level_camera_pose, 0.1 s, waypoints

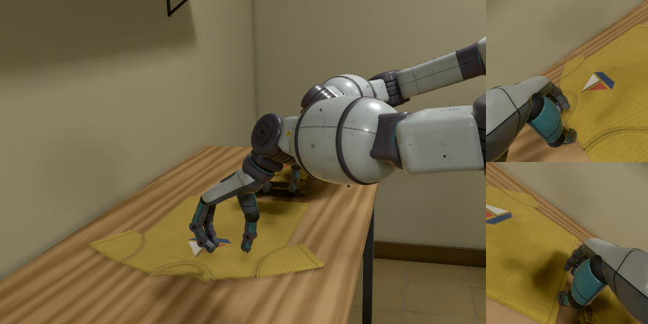R 81 464 1480, 1 100 0, -96 0 29, 50, tips 21 23 153, 30 93 155, 6 93 154. L -47 453 1070, 0 100 -1, 96 0 -27, 49, tips 21 -23 153, 30 -93 155, 6 -93 154. Base. Camera 1325, -1 26 97, 100 4 0
R520616620501600500404500529050t500500500i500500500m500500500 L488613518500600499596500473049t500500500i500500500m500500500 B500500500

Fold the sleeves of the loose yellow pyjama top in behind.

R520618620501600500404501529049t499500500i500499500 L488617518500600499596500471050m499500500
